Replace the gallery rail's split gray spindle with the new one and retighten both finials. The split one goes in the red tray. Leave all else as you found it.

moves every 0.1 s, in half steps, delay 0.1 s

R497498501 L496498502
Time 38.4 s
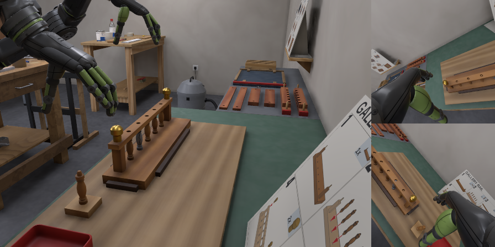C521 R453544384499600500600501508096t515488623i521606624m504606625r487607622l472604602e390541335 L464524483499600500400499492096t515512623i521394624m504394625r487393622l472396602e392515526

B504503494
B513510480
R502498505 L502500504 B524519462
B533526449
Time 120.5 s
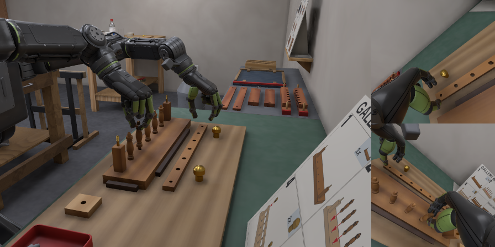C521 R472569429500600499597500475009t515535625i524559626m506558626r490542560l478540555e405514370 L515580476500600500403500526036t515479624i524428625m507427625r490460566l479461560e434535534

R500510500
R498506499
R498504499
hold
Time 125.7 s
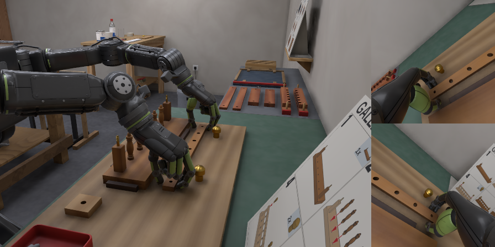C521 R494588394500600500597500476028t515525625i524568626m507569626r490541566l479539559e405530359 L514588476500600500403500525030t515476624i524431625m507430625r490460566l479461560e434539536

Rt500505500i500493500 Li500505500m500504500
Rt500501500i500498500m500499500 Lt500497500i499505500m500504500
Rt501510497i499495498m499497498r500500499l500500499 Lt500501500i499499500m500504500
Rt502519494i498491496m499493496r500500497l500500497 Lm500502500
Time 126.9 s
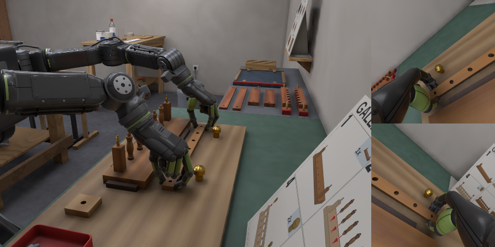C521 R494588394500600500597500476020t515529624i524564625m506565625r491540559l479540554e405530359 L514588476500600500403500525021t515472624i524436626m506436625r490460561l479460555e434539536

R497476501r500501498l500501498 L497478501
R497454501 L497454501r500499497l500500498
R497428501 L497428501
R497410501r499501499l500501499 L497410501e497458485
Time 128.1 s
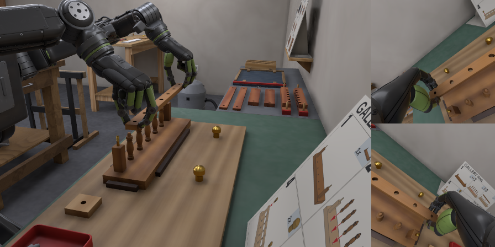C521 R473556400501600499597499475020t514529624i524564625m506565625r490543556l478542551e394515354 L494555482501600500403501526020t515472624i523437625m506436625r490458556l478458551e426523547

R453514510 L455514511
R479520504 L478520506
R495516502 L495516502
hold
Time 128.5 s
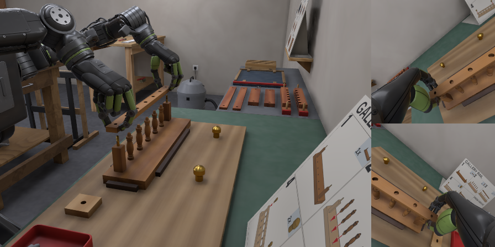C521 R465559402500600500597500475020t515529624i524564625m506565625r490543556l478542551e389514351 L486558484501600500403501526020t515472624i523437625m507436625r490458556l478458551e422524555

hold
hold
hold
R498498499 L497498501
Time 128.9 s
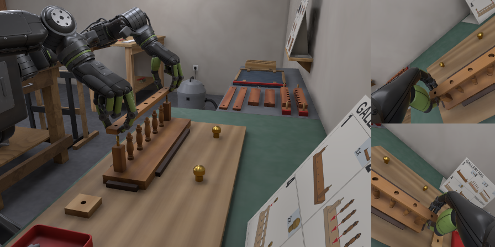C521 R465559402500600500597500475020t515529624i524564625m506565625r490543556l478542551e389514351 L486559484500600500403500526020t515472624i523437625m507436625r490458556l478458551e422524555

hold
hold
R500500500 L500500500
R500502500 L502502501
R501508498 L500504500
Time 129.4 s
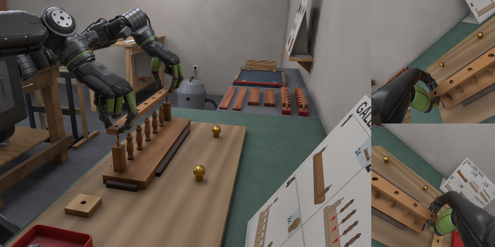C521 R465559402500600500597500475020t515529624i524564625m506565625r490543556l478542551e389514351 L486559484500600500403500526020t515472624i523437625m507436625r490458556l478458551e422524555

R499512497 L500506500
R498510499 L500508500
R498508499 L498508499
R497508501 L497508501
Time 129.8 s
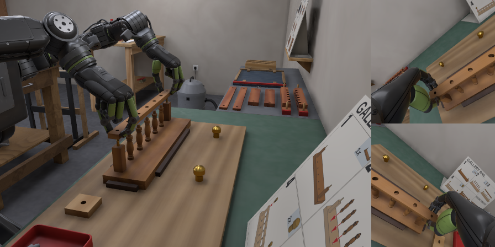C521 R465562402500600500597500475020t515529624i524564625m506565625r490543556l478542551e390515350 L486561484500600500403500526021t515472624i523437625m507436625r490458556l478458551e422525555

R497512501 L497510501
R498514499 L499514502
R498514499 L498514499
R498514499 L497514501
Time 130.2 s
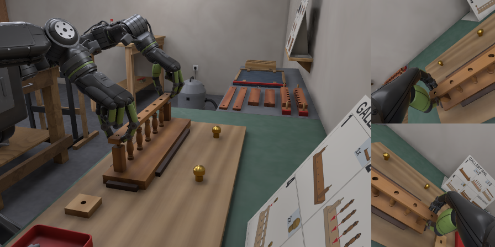C521 R465565402500600500597500475020t515529624i524564625m506565625r490543556l478542551e390517350 L486564484500600500403500526021t515472624i523437625m507436625r490458556l478458551e422527555

R498516499 L497514501
R498520499 L500514500
R498516499 L501506498
hold
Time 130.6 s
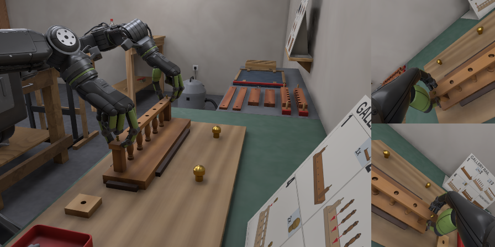C521 R465568402500600500597500475020t514528624i524564625m506564625r490543556l478542551e391518350 L486567484500600500403500526021t515472624i523437625m506436624r490458556l478458551e423528556

L497498501
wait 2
Rt501518495i499491498m500493498 Lt501483495i499509497m500506498
Rt500506498i500497499m500498499 Lt500494498i500503499m500502499
Rt500499500i500501500m500501500 Lt500501500i500499500m500499500
R498502499t500497500i500503500m500503500 Lt500503500i500497500m500497500
Rt500495500i500505500m500505500 Lt500505500i499496500m500496500
Rm500504500
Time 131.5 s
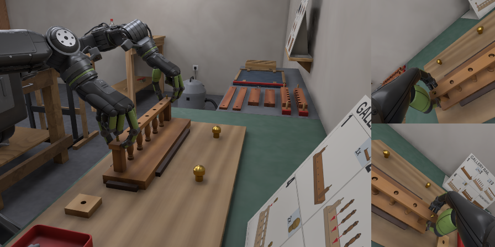C521 R465568402500600500597500475024t514527624i524566625m506566625r490543556l478542551e391518350 L486567484500600500403500526024t515474624i524435626m507434625r490458556l478458551e423528556

Rm500502500r500499501l500500501 L498498499t500502500i500496500r500500501l500500501
Rr500498504l500498504 Lm500498500r500500503l501502504
R497492501t500497500i500503500m500503500l500499503 L498496499t500502500i501495500m500496500r500501504l500501503
R497476501i500503500r500498506l501498505 L497480501m500496500r500502507l501502505
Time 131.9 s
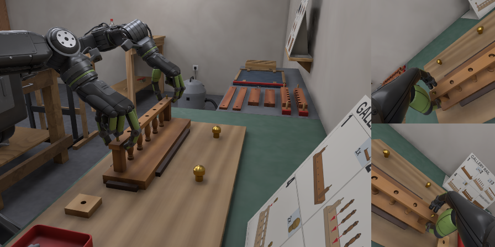C521 R465569402500600500597500475032t514523624i524570625m506570625r490542557l478541552e391518349 L486567484500600500403500526032t515477624i523430625m507431625r490458557l478459552e423528556

R500460500t501498500r500499504l501500503 L498460499r500501504e499482493
R506450501500498500500m500502500l500500503 L506450494r500500504l500500503e503474483
R520450502500494500500r500500502l500500502 L519452488500502500500r500500502l500500502
R548468500500488500500r500500502 L544472475500504500500r500500502
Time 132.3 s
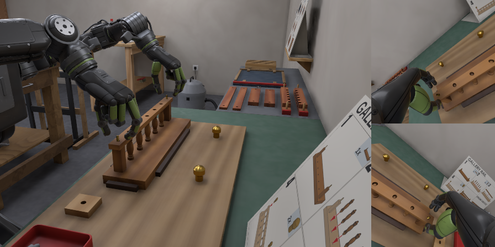C521 R466561402500600500597500475037t515521624i524573625m506573625r490541563l478540557e390516350 L487561483500600500403500526037t515479624i524427625m507427625r490459563l479461557e423525554

R578490501500484500500r500500502l500500501 L568492461500504500500r500500502l500500502
R592508500500480500500r500500502l500500501 L580508453500506500500r500500502
R596516502501476498500r500500502 L581516451500506500500l501500501
R591528501499476497500 L577528454501506498500
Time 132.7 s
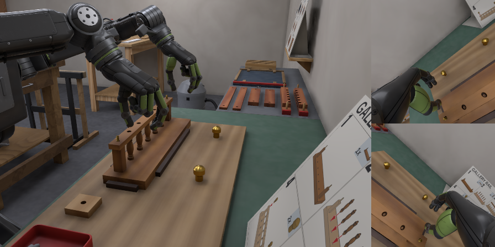C521 R481558402499600500599501487038t515520624i524573625m506574625r490540565l478540558e397517357 L501558475499600500405499530037t515479624i524426625m507427625r490459566l478460559e429525541

R586538498499478497500 L571540455499506497500e526524409
R580548497499478497500l501499501 L567552460499506497500
R571554497499478497500 L561554466500506496500
R548548497499484497500 L542548475
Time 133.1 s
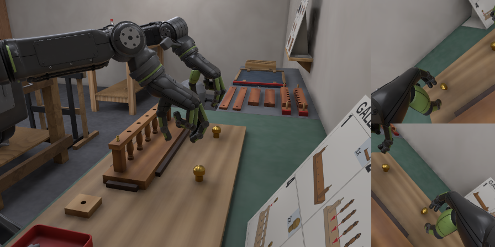C521 R501567402499600500600501505038t515520624i524573625m506574625r490540566l478540559e408526367 L517567465499600500406499534037t515479624i524426625m507427625r490459566l479460559e435530521

R526536499501492498500 L520536489
R509518500 L506516497
hold
R496496502499500497500 L497498501500500500500
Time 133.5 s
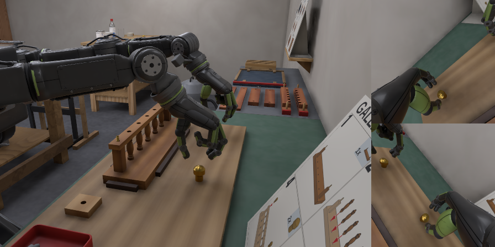C521 R509575401499600500599501512038t515520624i524573625m506574625r490540566l479539560e413532373 L524575462500600500407500536037t515479624i524426625m507427625r490459566l479460559e436535511

R497498501
hold
hold
hold
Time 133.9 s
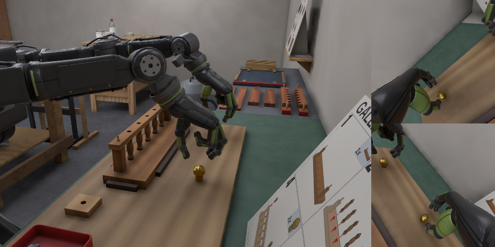C521 R509575401500600500599500512038t515520624i524573625m506574625r490540566l479539560e413532372 L524575462500600500407500536037t515479624i524426625m507427625r490459566l479460559e436535510

hold
R496496502 L494496503
hold
hold
L496498502
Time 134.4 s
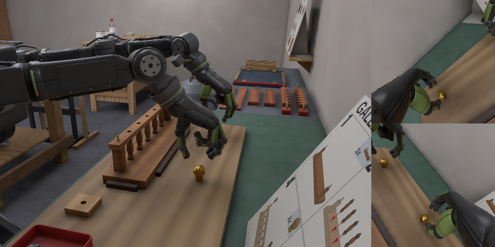C521 R509575401500600500599500512038t515520624i524573625m506574625r490540566l479539560e413532372 L524575462500600500407500536037t515479624i524426625m507427625r490459566l479460559e436535511

hold
hold
R497510501t500503500i499498500m500499500 L497510501t500498500i500502500m499501500
R500524500t500509499i499495499m500496499r500500498l500500498 L497524501t501492499i499505499m499503499r500500498l500500499
R501530498t500503500i500498500m500499500r500500499l500501500 L497532501t500497500i500502500m500501500r500500499l500501500
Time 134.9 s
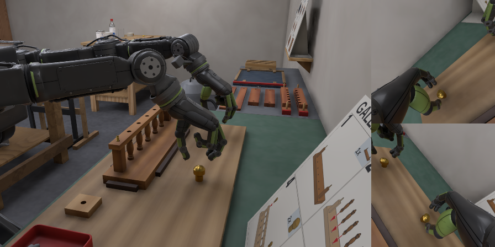C521 R509577401500600500599500513036t515522624i524572625m506573625r490540566l479539560e413533372 L524577462500600500407500536036t515479624i524427625m506428625r490459566l479460559e436536511

R498530499t500498500i500501500r500499500l500500501 L497532501t500501501i500499500r500501500
R497528501m500501501r500500501l500500501 L497528501t499504501m500499501l500500501
R497522501i500502500 L496522502m500499501
R496512500 L495512502
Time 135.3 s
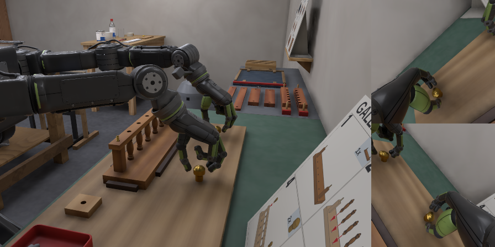C521 R509584401500600500599500513035t515522624i523572625m506572625r490540566l479539560e413536372 L524584462500600500407500536035t515478625i524428625m506428625r490460566l479461559e437539512

hold
hold
Rt500504500i500496500m500495500 Lt500494500i500505500m500506500
hold
Rt500504500i500496500m500495500 L497498501t500494500i500505500m500506500
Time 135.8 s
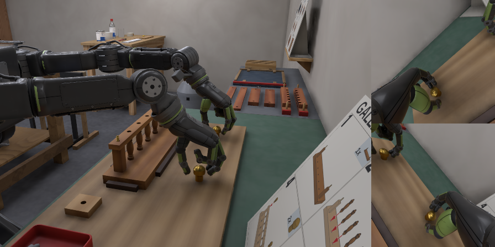C521 R509585401500600500599500512036t515521624i524572625m506572625r490540566l479539560e413537371 L524585462500600500407500536036t515478625i524427625m506428626r490460566l479461560e437540513

Rt500503500i500496500m500495500 Lt500495500i500505500m500505500
Rt500503500i500496500 Lt500496499i500502500m500503499
Rt500503500i500496500 Lt502483494i499508497m500509496r500499498l500500498
Rt500503500m500501500 Lt503474490i498511496m499513494r500500497
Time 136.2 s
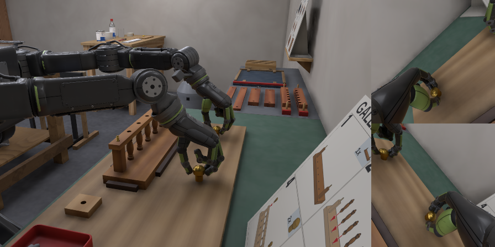C521 R509585401500600500599500512024t515526624i524566625m506565626r490540566l479539560e413537371 L524585462500600500407500536022t515472625i524434626m506434626r490460566l479461560e437540513

Rt500507498i500496499m500495498 Lt502477492m499511495l501500497
Rt502526491i498488496m500486494r500500497l500500498 Lt502476491i498512497m499513495r500500497
Rt503530488i498485494m499483492l501500497 Lt502476491r500500497l501499497
Rt503526490i498487495m499485493r500500497
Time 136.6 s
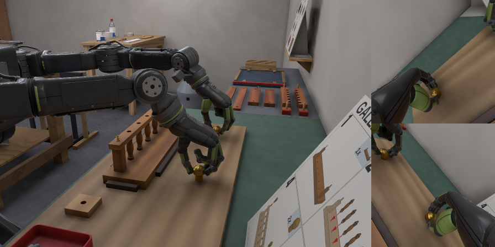C521 R509585401500600500599500513020t515529624i524564625m506564625r490540566l478539559e413537371 L524585462500600500407500536019t516469624i523435625m506435625r491460563l479461557e437540513

Rt502525491i498487496m499485494r500500497l501501497 Lt501478492i499511496m500512495r500500497l500500498
Rt502523492i498489497m500487495r500500497 Lt501480493i499510497m500511496l500500498
Rt502521493i498490497l500500498 Lt501482494i499509497m500510496r500500497l500500498
Rt501518494i499491497m500489496r500500497l500500498 Lt501483495i499508498m500509497l500499498
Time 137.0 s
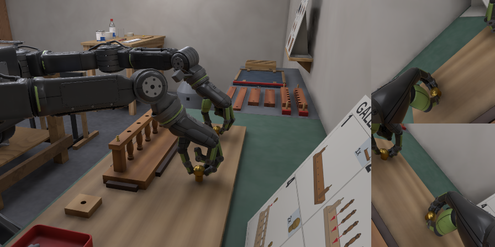C521 R509585401500600500599500512018t515530624i524563625m505564625r490540561l479540555e413537371 L524585462500600500407500536019t515469624i524435625m506435625r491460560l479460554e437540513

R497494501t501513496i499493498m500492497l500500498 L497494501t500484495r499499498l500499498
R497478501500496500500t501511497i499494498r500501497l500501498 L497484501500494500500i499507498m500508497
R495456502500492500500t501510498i499495499m500493498l500501498 L495468502500486500500t500485495l500499499
R480432503500486500500t501510498i499496499e491468495 L490452506500476500500t500486496r500499499
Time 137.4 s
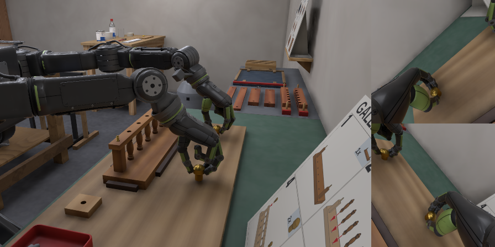C521 R509583401500600500599500514019t515529624i524563625m506564625r490540558l479540553e413536371 L524584462500600500406500534019t515469624i524435625m506435625r490459557l479459552e437540512

R461416503500482500500t501512497i499495499r499501499 L484442507498470499500t501485496
R445412503500480500500t501513496m500493497l500501499 L477438512499466497500t501482494i499508497m500510496r500498499e492454509
R433422505500480500500 L468442516500464500500t501480493i499509497
R424430505500480500500r500501499 L462444522500464500500
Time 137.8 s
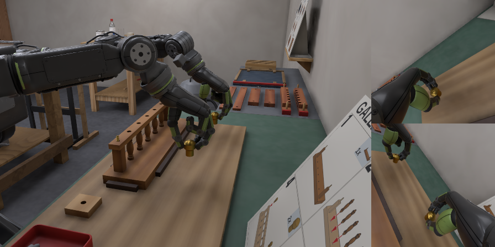C521 R504569401500600500597500524020t516528624i524563625m506564626r490541557l478541552e409528366 L522574463500600499401500517019t515470624i524435625m506435625r490459556l478458551e436532514

R417438504500480500500 L459446523500466500500t501479492m499511495
R411452502499480502500t500514497i499493498m500492497r500502499 L458450525499466502500t502478492i498510497m499512495
R405466501499480502500t500515496 L456454525499464502500
R405478501501480503500 L455460527502464501500t502477492
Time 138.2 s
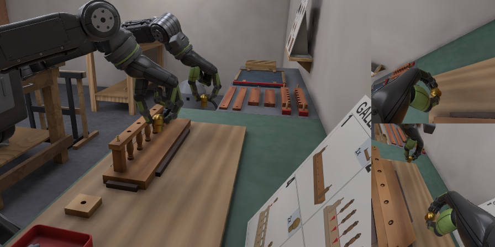C521 R485554402501600499592499540020t516529624i524563625m506564626r490542556l478542551e399523355 L513561468501600499401501486019t515469624i524435625m506435625r490457556l478458551e433523519

R412484501501482503500t501514496i499494498e453502457 L452464528502466501500i498511497
R437496501501488503500t501512497i499495498m500493497e466500471 L449470529499466502500
R464504503500494500500t501511497 L447476532499464502500
R485506503t501510497i499496498 L445484536499464502500t502479492i499510497e486478520
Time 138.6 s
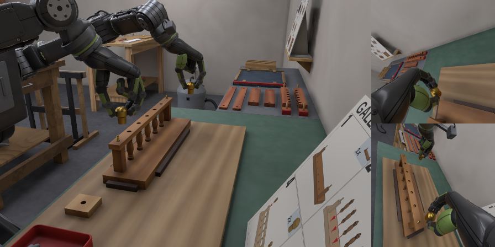C521 R467551402500600500586500551019t515529624i524563625m506564626r490543556l478542551e388523345 L503554474501600500408501460019t515469624i523435625m506435625r490457556l478458551e430516524

R495502502501498503500t501511497i499495499 L443488536499466502500e485476522
Rt501514496i499494498m500492497 L444490535501468503500t501480493i499509497m500511495e488484521
R499496502500500500500t501519494i499492498m500490496 L448490530501470503500e492492518
L460498521499478502500e493492512
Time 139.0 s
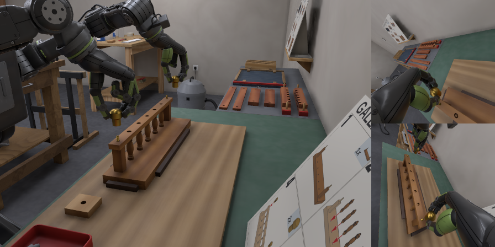C521 R465552402500600500585500553020t515528624i524563625m506563625r490543556l478542551e387524344 L491551481501600500422501438019t515469624i524435625m506435625r490457556l478458551e427512529

R497498501 L476506514499486502500e493490505
Le494490499
Rt501517495 L495500502
Lt502479492i498510497
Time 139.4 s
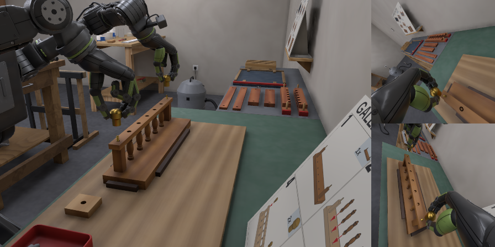C521 R465552402500600500585500553019t515529624i524563625m506563625r490543556l478542551e387524344 L486552485500600500430500429019t515469624i524435625m507435625r490457556l478458551e425509531

Rt501516496i498493498m500491497
hold
Rt501515496i499494498 Lt502478492m499512495
Rt501514496m500492497
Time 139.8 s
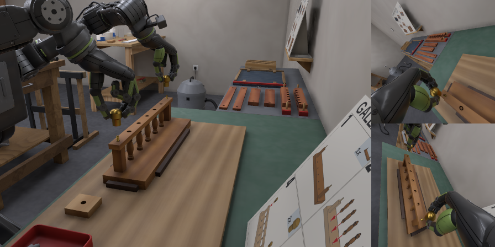C521 R465552402500600500585500553019t515529624i524563625m506564626r490543556l478542551e387524344 L485552485500600500430500429019t515469624i523435625m507435625r490457556l478458551e425509531

Rt501512496i499495498m500493497 Lt502477492i499511497
Rt501510497i499496499m500494497
hold
Rt501513497i499495499m499492497 L499498502
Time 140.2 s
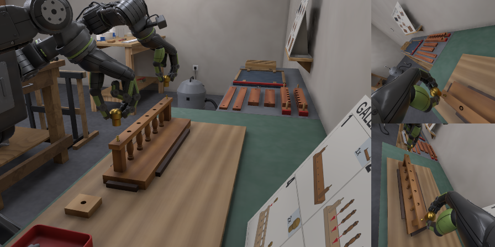C521 R465552402500600500585500553020t515528624i524563625m507564626r490543556l478542551e387524344 L485552484500600500430500429019t515469624i524435625m506435625r490457556l478458551e425509531

Rt501518494i499492497m499490496
Rt501519494i499491497m499489496 L499498502t501479493i498510497
Rt501519494
Rt501519494i498491497
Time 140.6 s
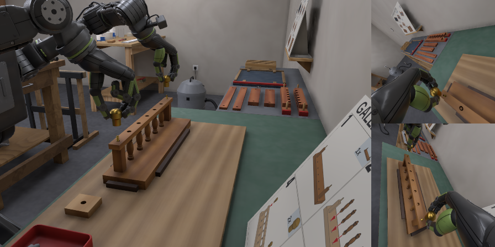C521 R465552402500600500585500553019t516529624i524563625m506564625r490543556l478542551e387524344 L485552485500600500430500429019t515469624i524435625m506435625r490457556l478458551e425509531

Lt502480493m500511496
R499500502 L498500499
R499504502 L499504497
R497512501t501518495i499492498 L499512497
